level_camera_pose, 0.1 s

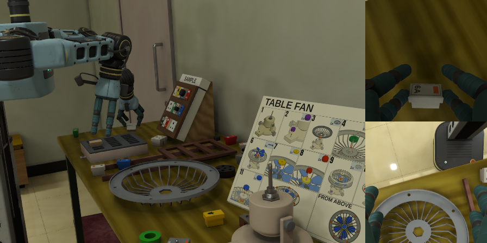R -240 271 1149, -26 97 -4, -15 0 99, 112, tips 19 -66 131, 19 66 131, -19 66 131, -19 -66 131. L -244 413 1802, 3 89 45, 100 0 -5, 35, tips 19 26 131, 19 -25 131, -19 -29 132, -19 29 132. Base. Camera 481, -1 23 97, 100 6 0
R440568537474597496485500599112t500500500i500500500m500500500r500500500 L439603701503589545600500495035t500500500i500500500m500500500r500500500 B500500500

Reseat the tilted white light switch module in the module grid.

L440602705523566571595500470036i500499500m500506500r500493499
